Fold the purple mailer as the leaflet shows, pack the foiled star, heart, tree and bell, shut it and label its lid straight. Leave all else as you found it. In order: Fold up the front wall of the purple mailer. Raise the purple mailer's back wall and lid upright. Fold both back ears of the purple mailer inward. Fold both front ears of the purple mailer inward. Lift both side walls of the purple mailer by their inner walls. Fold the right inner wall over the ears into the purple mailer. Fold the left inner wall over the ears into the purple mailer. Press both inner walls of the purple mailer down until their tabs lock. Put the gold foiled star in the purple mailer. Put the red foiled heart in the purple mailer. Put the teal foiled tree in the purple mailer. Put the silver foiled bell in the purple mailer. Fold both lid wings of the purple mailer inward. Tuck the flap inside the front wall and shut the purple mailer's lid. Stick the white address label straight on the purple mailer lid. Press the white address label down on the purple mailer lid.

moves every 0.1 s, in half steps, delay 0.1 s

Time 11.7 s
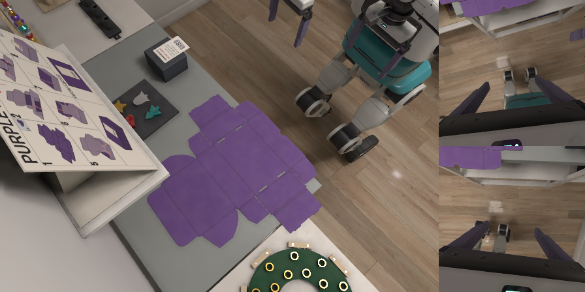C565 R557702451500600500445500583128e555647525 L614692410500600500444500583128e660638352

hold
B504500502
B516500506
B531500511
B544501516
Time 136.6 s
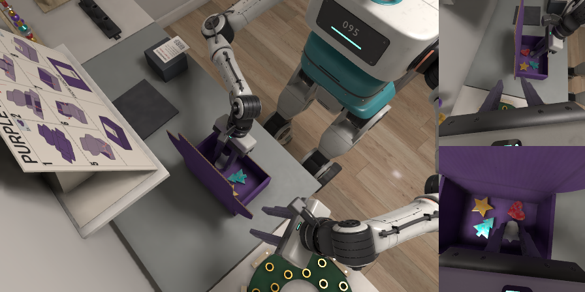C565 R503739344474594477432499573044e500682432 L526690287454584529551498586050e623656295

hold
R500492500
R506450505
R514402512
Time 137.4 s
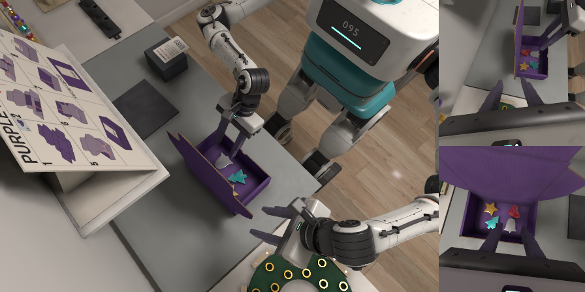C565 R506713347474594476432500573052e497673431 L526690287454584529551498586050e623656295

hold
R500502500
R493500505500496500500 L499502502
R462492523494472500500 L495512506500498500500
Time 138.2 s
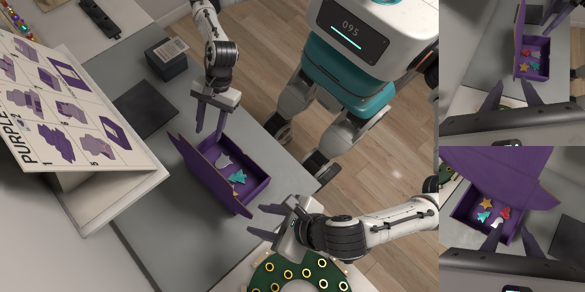C565 R491709357486591462409504542052e491671450 L524694290454584528549497587050e623658296

R410482550486434504500 L492520509
R410486526489434504500 L491520511
R414490493489434504496 L489522509
R436494458489442504500 L491522508e497500500
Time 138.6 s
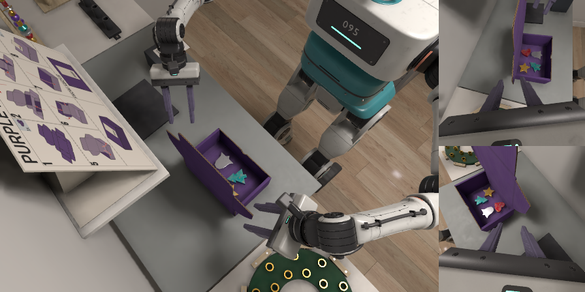C565 R471705365507587451400504493052e489669467 L522699292454584528548498588047e623660296

R461498438490454502492 L492520509500500500497e497502500
R499498433495472503500 L492518509
R527498444499490504470 L492520509
R523498467 L495512506500500500469
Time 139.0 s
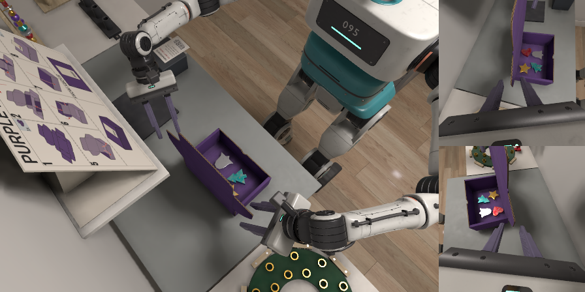C565 R466705353521584450407503464033e490667449 L520703294454584528548498587047e622662296

R509498489
hold
R503502500500500500493 L500498500500500500493
R507500504 L505498504
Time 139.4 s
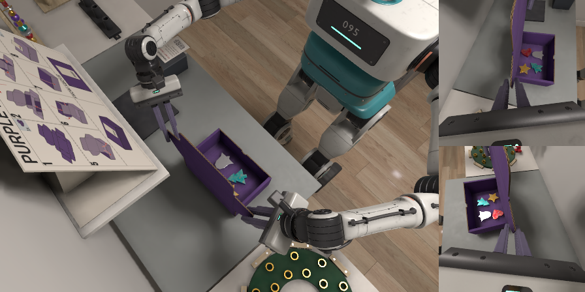C565 R468704350520584450406502465009e490667447 L520704295454584528548498587009e622662296

R515500507500500500495 L508500509500500500492
R519500511 L510500513
R515500513 L511500512
R509500508
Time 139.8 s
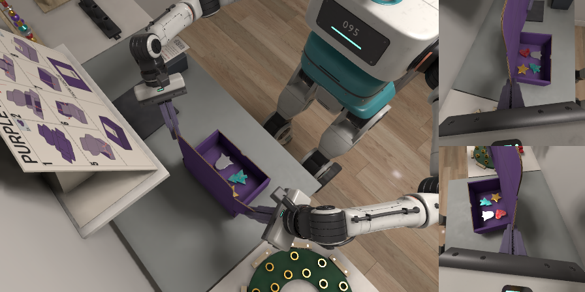C565 R471704352520584450406502465002e490668450 L521704296453584528548498588002e624663296

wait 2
R501500498
hold
L500500503
hold
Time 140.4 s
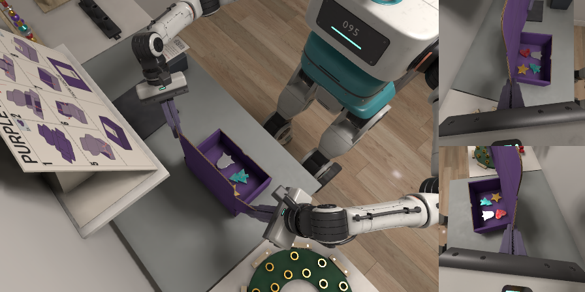C565 R471704353521584450406502465002e490668451 L522704297454584528548498587002e624663296

hold
hold
R512502502499528504500 L504502514499472502500
R525502505498556506500e497516568 L509502526496442505500
R535504509495566506500e498512567 L511504536495432506500
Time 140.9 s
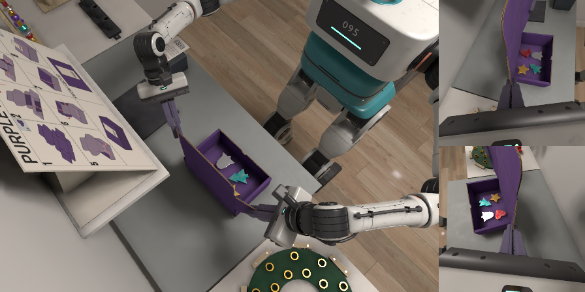C565 R472704353516584448404501473002e490669454 L522704298451584523541499591002e628663295

R533506504493564505500 L507504535498434506500
R533506499493564505500 L503506534498434506500
R532506496492564503500 L500506534499434507500
R529506493492564503500 L497506534501434508500
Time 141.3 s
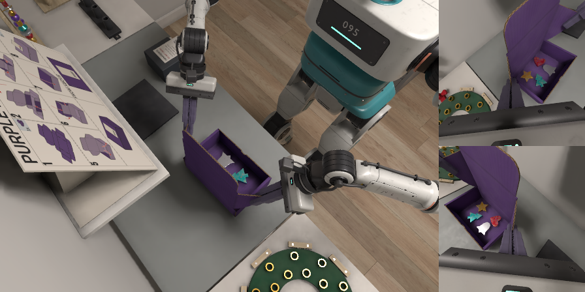C565 R479705354484581444403497522002e490672464 L524705305442581491490504599002e635664294

R528506489490564502500 L491506532501434508500e427508514
R524506487489562501500 L488506529502434510500
R522506487487558502500 L488508527501440511500
R520514496482536511500 L497514521493462518500
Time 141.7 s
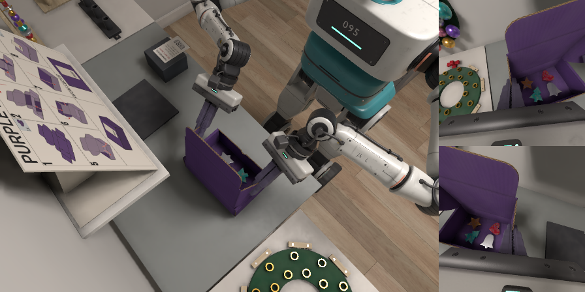C565 R485706352457577452425499566002e492676453 L523705311448577461442502581002e620666297

R516520506476512522500 L510520516484488525500
R514524512477500527500 L514524514477500527500
R511524512477498527500 L512526513478500526500
R509528511477498527500e511534536 L511528512478500526500e513534506
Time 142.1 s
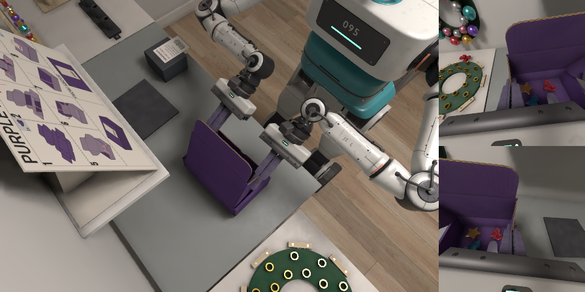C565 R489709353439561449437502577002e495684452 L524709315443561444429499571002e616673301

R509528511477500527500e514534530 L512528510477500527500e512536508
R509526508477500527500e519536524 L511530509479500527500e511540512
R506526505479500524500 L506528508481500526500
R503516503489500517500 L503518505490502515500
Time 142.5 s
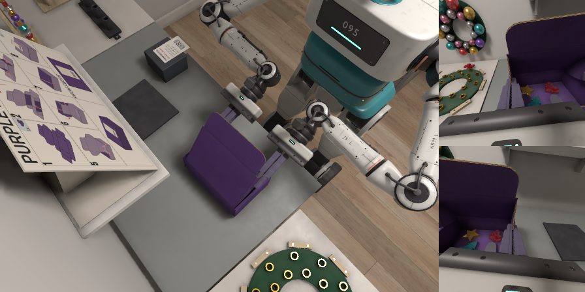C565 R492715355429536439436504576002e499692459 L526714317433536435429497571002e618681303

L500508503499502504500
L499504502503502500500
hold
R498500499501500498518
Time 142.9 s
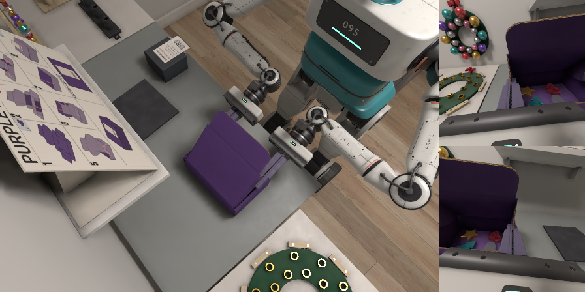C565 R492717356427527437435503576002e500695461 L527716318431527433429497571002e618685304

hold
hold
hold
R502500501
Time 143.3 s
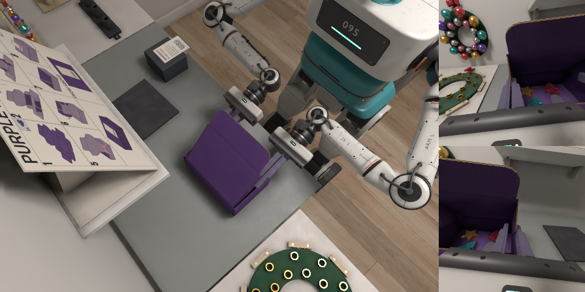C565 R492717355427527437435504576020e500695461 L527716318431527433430496571002e618685304

R520496520509498492500
R539490538517498486500
R546488547520498483500e492486503
R539488547523496480495
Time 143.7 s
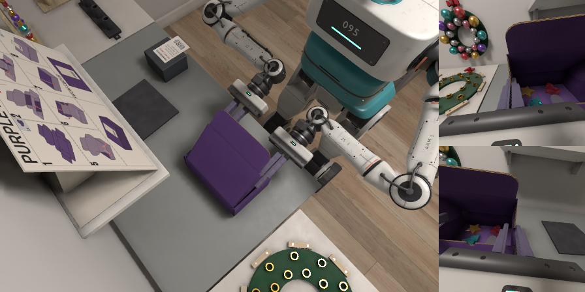C565 R498715361430537439434502576020e500694462 L527716318431527433430496571002e618685304

R496482551525496471500
R452474556527496460503e477452573
R442454543531482466500e477438570
R459432517538462480519e470424538
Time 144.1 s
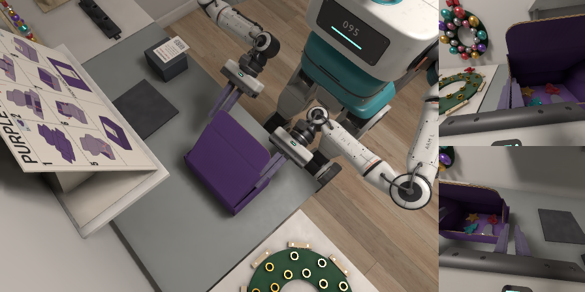C565 R495710372445563445432504573015e496686470 L527716318431527433430496571002e618685304

R473418495539452491500e470418495
R486416483535446499519
R490416478536442501500
R491418477536442504507
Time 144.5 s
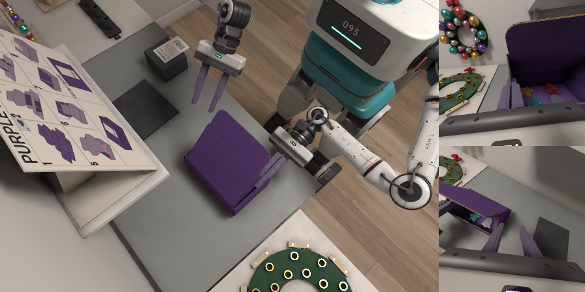C565 R489692371468580450410491542045e490670472 L527716318430527433430496571002e618685304

R500430466536442504500
R512452455536442504500
R525480440536442504500
R535500428533442504504e522446390 Le503498497
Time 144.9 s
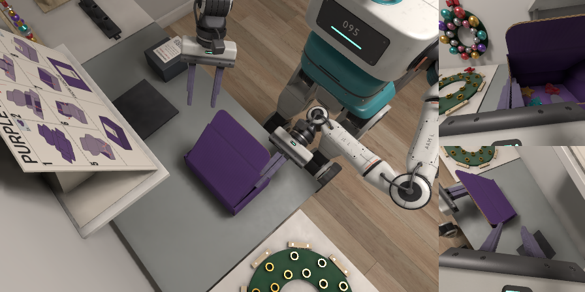C565 R490679363486592463401484496052e488656454 L527716318431527433430496571002e618685304

R539512423533442504500e535442385
R538512422533444504500e550444385
R542516423532446506500e566452383
R547518427529452506500
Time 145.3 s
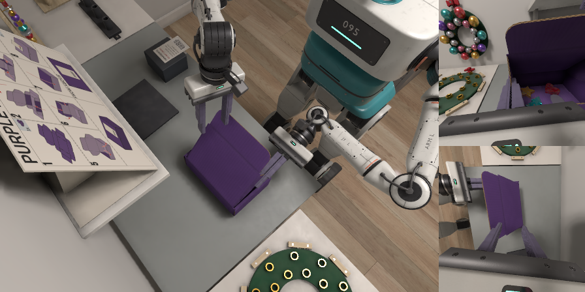C565 R499681346496599485414489451056e496644429 L527716318431527433430496571002e618684304

R552520442517466504500 L501502498
R552526463507484504503
R542534491503496500500
R532542512504500495500e489520509
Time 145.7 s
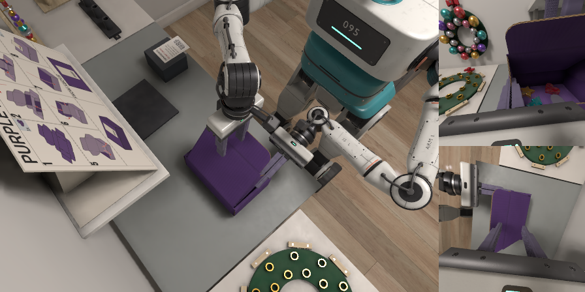C565 R510685336496600497427495432056e509640410 L527716318430527434430496572002e619684304

R523548517508500491500e490514512
R515558513510500488500e497520500
R508554506504500495500
R500544500492500509494
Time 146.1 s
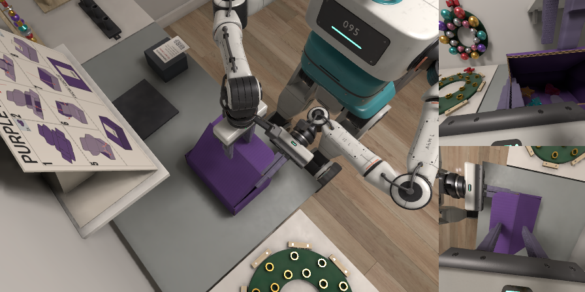C565 R515695338502600502427503432058e508644410 L527716318430526434431496572002e619685304

R496530499482500518500
R496522499476500525491
R497518497475500526500
R495516496475500526500
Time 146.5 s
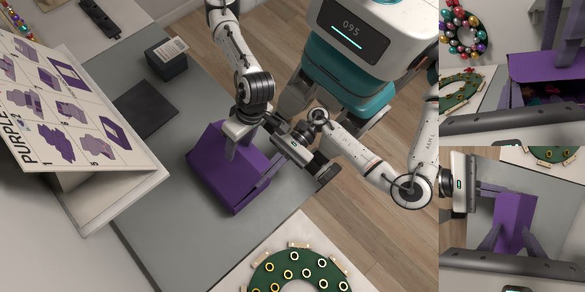C565 R514699338487599489428483433055e503647416 L527716318430527434431496572002e619685304

R495512496482502518500 L499502502
R497508497491502508500
hold
hold
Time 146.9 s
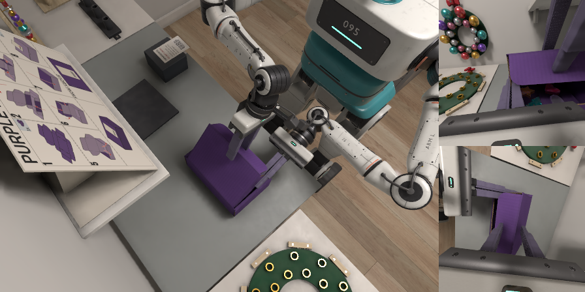C565 R514700338476595479430468436050e500648420 L527716318431527433430496571002e619684304

R497506500500500500497
L499502502501500498518
hold
hold
hold
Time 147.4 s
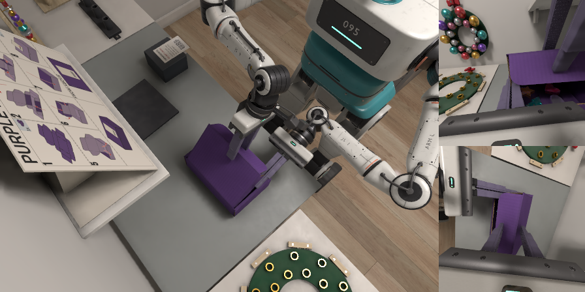C565 R514701338476595479430468435047e500648420 L527716318431527433430496571002e618685304

R497504497
hold
L513496509505502494500
L550488540517506477500
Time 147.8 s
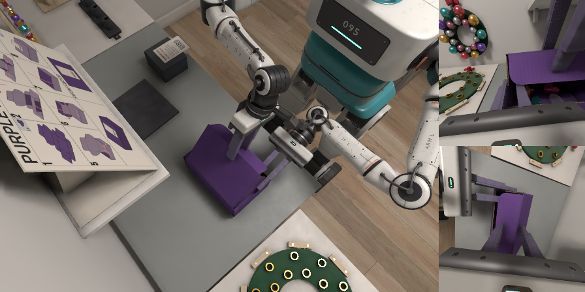C565 R514701338476595479430468436047e500648420 L527717319431528434430496571020e618685304

L577480552527510465497e524472478
Re497496503 L569478512531508466500e551454465
L548482465532504472500e578444461
R497504497 L540482444531504476497e591436467
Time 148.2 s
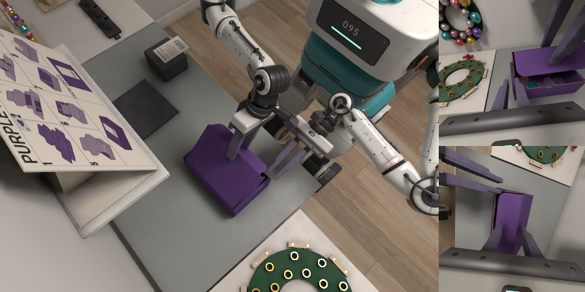C565 R514701338476595479430468435047e500648420 L540712323436555446434497575017e625679300

L525482440531506479513
R496504499 L482482432533510486500
R496506499496502502500 L440482423536512491531
L424482420536514494500
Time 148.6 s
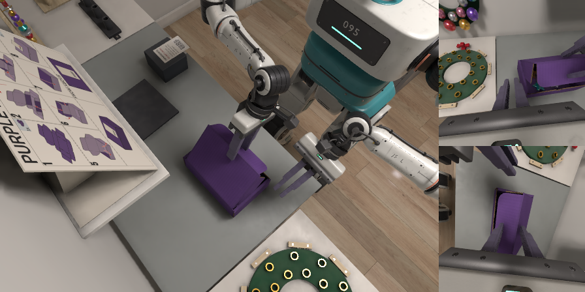C565 R514701338476595478430468436047e500647420 L541708309442574465437487577016e643666294

R496506499497502503500 L422486425535514496530
L417496443536516494500
R497506500497500503500 L408508469538516496500
L403528509538516496500e399510517
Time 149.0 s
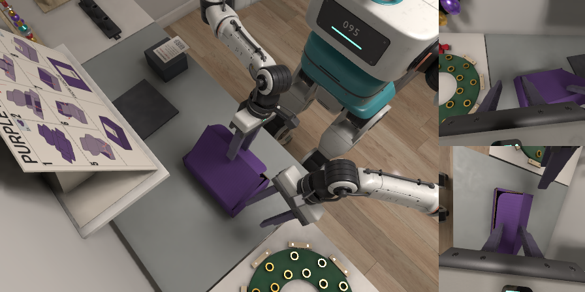C565 R514701338474594477431466437047e500648421 L523705295443582494445468577056e637663294

R496506499497502503500 L403546543536516494500e387514527
R496506499 L406550554534516494500
R497506500499502502500 L413550552531514495500
R496506499497502503500 L422562554524510494500
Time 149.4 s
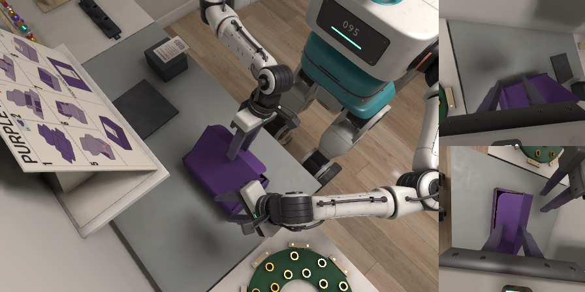C565 R514702338473593476431464438047e499648421 L502713302447582524453449572056e614666300

R496506499 L432580558515508495500
R496506499496502502500 L458574556508504497500
R498506499497502503497 L493552549
R499514502487500515500 L508530533
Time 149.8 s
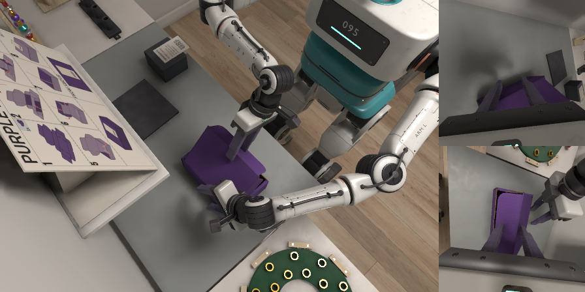C565 R514702338471592474431461439047e499648421 L490726313450580535455442568056e595671312

R502524504474500530494
R502528504465502538500
R502528504462500541493
R502530504465500538500
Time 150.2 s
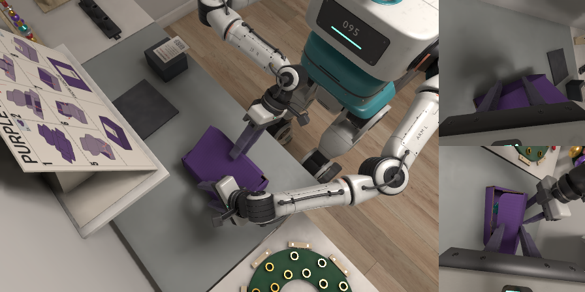C565 R515706339451577458443436449040e498651423 L491728315450580534455442568056e598673311

R503532505469500534500
R506532505474500528500
R506534505481500523500e515528479
R505526504488500514500
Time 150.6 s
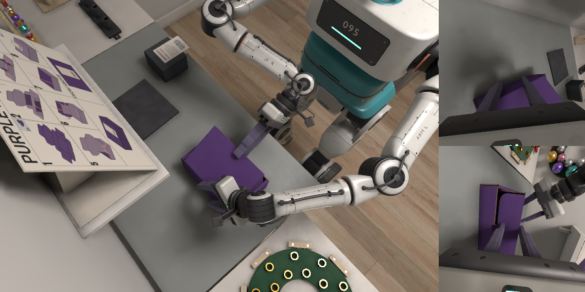C565 R516713340436552444461415465040e500658421 L491728315450579534455442568056e598673311

hold
hold
hold
R500506503518500479510
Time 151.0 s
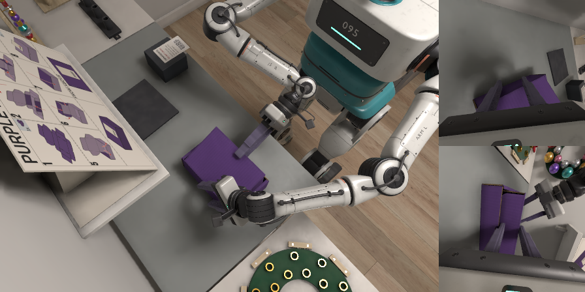C565 R517715341434548442464412468040e501660419 L491728315450579534455442568056e598674311

R506512508537502460518
R511526512536500457500
R518544516530500465500
R515548513521500476500
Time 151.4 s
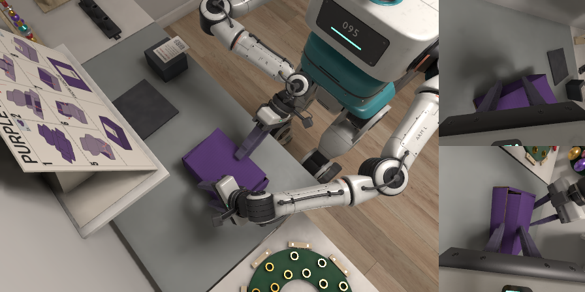C565 R519719343450574456445433451052e499658423 L491728316450580534455442568056e598674311

R508540506514500483500
R505524504508500491500
R502510501
hold
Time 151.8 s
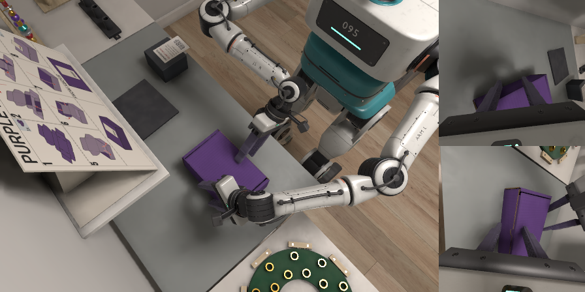C565 R521725344457582463438443445058e498661424 L491729316451580534454442568056e598674311

hold
R500508500
R502512501
R500510500
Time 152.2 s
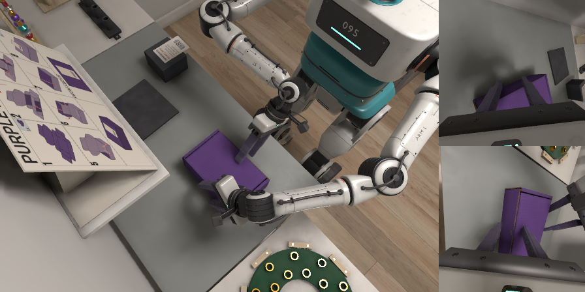C565 R521726344457582463438443446058e498661424 L491729316451580535454442568056e598674311

R497498503501500498497 L500500500
R486460517e486472520 L498492490
R470426535500500500493e475450539 L496484480
R449434559 L500476479
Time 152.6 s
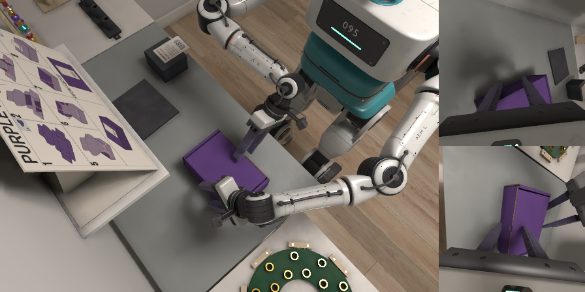C565 R519721347458583463438444445058e497660425 L491728315451580535454443568056e597673311

R431464581500502500495 L509476484e508484491
R421480590 L512472486
R422484591500502500495 L513474488500500500497
R422486591 L512474489500502500497
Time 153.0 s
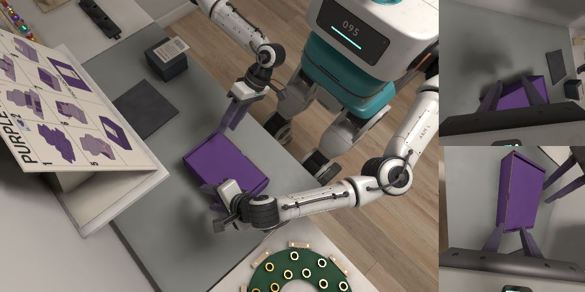C565 R504713364457582463438443446041e489653446 L493722311451580534454443568056e598670310

R422484591502502501495 L511472491
R422484591 L508472497497504500500
R424486593500502500497 L505472504496506499487
R428488597 L498474514496508499500
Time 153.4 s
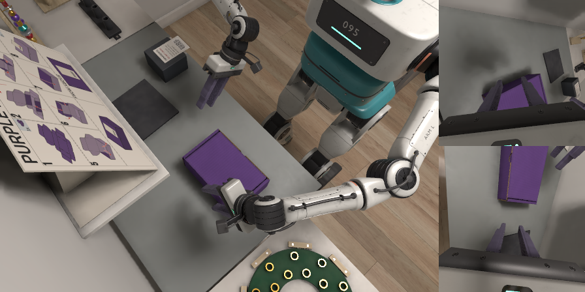C565 R487709384457582463437443446033e488651476 L495716310451580535456444570043e600668308

R436490603 L492478522496510499492
R442494605500502503500 L489484525494512498500
R449496609499502504500 L488488524494510498492
R455498611496502505500 L486488525493510499500
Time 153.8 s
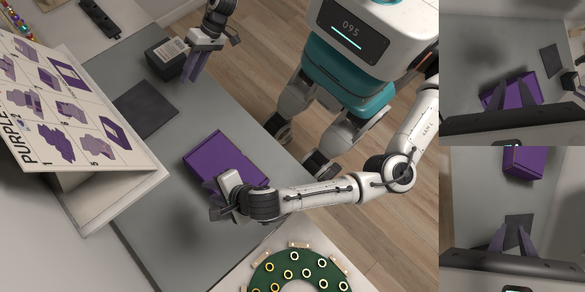C565 R474708407456582463437442447033e499652504 L493712314455582535461447575024e596664309

R460502615496502505500 L489490525493510499492
R471506617496500507500e614504594 L488490527496510499500
R482510616496500507500e624506582 L486488525496510499493e476482516
R498514616495500506500e635502570 L485488527496512499500
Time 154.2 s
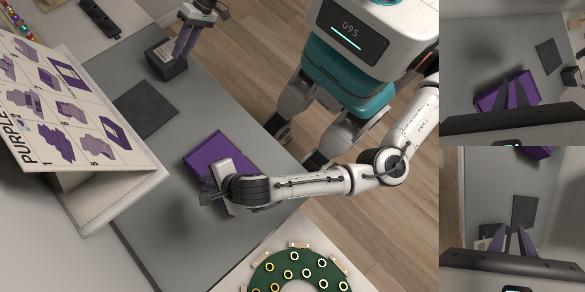C565 R467708432452578460440438449033e522652527 L490710320459584535467450580009e592662312

R511518617494502508500e645496555 L486488525493510499491
R523524614492502509500e651492539 L486490525493510499500
R528522603492500509500e639486521 L488488524496510499500
R518514565498500506500 L493494515
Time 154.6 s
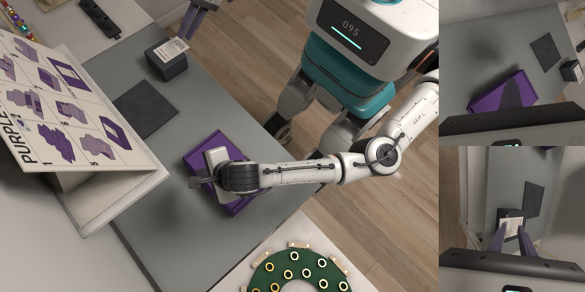C565 R470712457447573456444431454033e553652539 L487707326462586534473454585000e587658317

hold
R499502502
hold
hold
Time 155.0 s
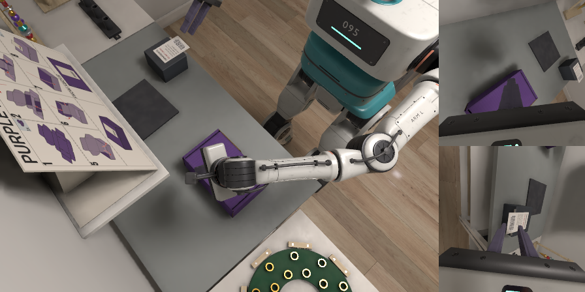C565 R471714463446572456445430454033e564650540 L487706327463586534474455585000e585657318

R492514494
R483528489
R480534486
R480532486
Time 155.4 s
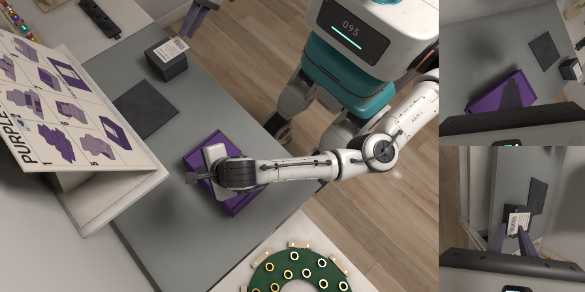C565 R469718461446572456445431454033e560651540 L487706327463586534474455585000e585657318

R482524487
R485518487500500500481
R489504491e484510497
R492490494500500500467e493506499
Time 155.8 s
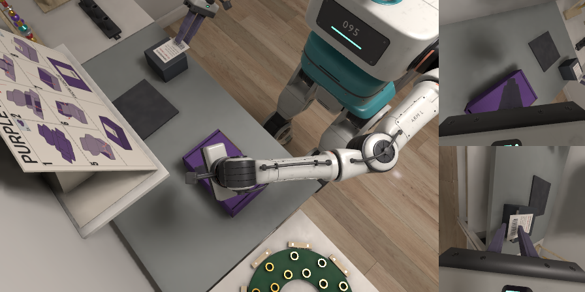C565 R465723458446572456445431454033e553653539 L487706327463586534474455585000e585657318

R492482494e494500500
R492480494e497502500
R495486496e497498500
Re502498501
